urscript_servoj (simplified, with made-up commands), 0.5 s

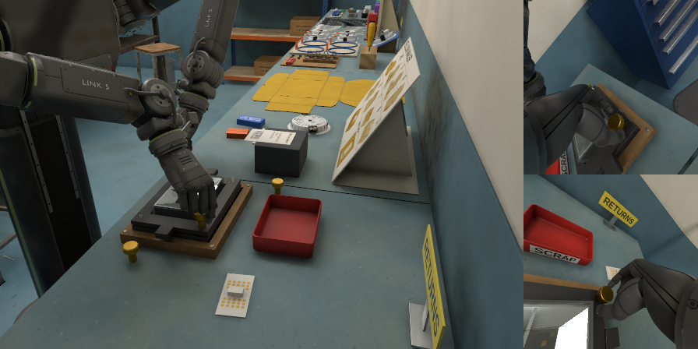R joints 98 34 -116 109 50 -71 104, 540 -127 76, 0 1 -100, 96 -27 -1, 21, tips 13 16 105, 13 63 105, 6 36 62, -8 34 55, -18 33 50. L joints 123 16 -147 121 6 5 89, 381 10 77, 0 0 -100, 0 100 0, 21, tips 13 -16 104, 12 -63 106, 5 -37 62, -8 -34 55, -18 -33 50. Torso joints 662. Base. Camera 929 -600 473, -43 77 -47, 87 49 -1
right: servoj([1.7120, 0.6017, -2.0303, 1.9079, 0.8737, -1.2470, 1.8115])
right: rq_move(188)
right: set_thumb([0.013, 0.016, 0.105])
right: set_index([0.013, 0.063, 0.105])
right: set_middle([0.006, 0.036, 0.062])
right: set_ring([-0.008, 0.034, 0.055])
right: set_little([-0.018, 0.033, 0.050])
left: servoj([2.1405, 0.2872, -2.5601, 2.1034, 0.1124, 0.0858, 1.5545])
left: rq_move(189)
left: set_thumb([0.013, -0.016, 0.104])
left: set_index([0.012, -0.063, 0.106])
left: set_middle([0.005, -0.037, 0.062])
left: set_ring([-0.008, -0.034, 0.055])
left: set_little([-0.018, -0.033, 0.050])
set_torso([0.662])
set_base([0.000, 0.000, 0.0000])

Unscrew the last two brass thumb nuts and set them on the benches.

right: servoj([1.8414, 0.2898, -2.2114, 1.6644, 1.3269, -1.4500, 2.4127])
right: rq_move(187)
right: set_index([0.013, 0.062, 0.105])
right: set_little([-0.017, 0.033, 0.049])
left: servoj([1.9818, 0.2759, -2.3883, 1.8075, -0.3359, 0.7261, 1.3915])
left: set_index([0.012, -0.062, 0.106])
left: set_middle([0.006, -0.036, 0.063])
set_torso([0.661])
